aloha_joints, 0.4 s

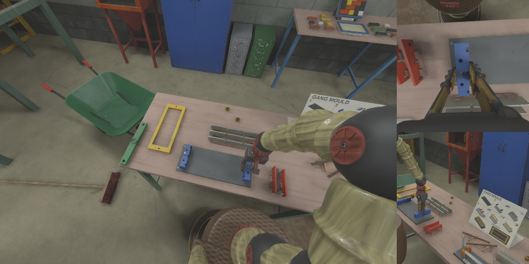R joints -7 -4 38 120 0 25 3, 389 48 73, -1 0 -100, -7 100 0, 30. Torso joints 255. Base. Camera 42 213 872, 51 16 -85, 30 -95 0
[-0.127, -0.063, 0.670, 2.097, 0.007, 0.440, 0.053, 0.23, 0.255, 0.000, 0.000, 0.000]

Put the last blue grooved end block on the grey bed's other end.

[-0.128, -0.025, 0.704, 2.081, 0.008, 0.383, 0.052, 0.14, 0.255, 0.000, 0.000, 0.000]
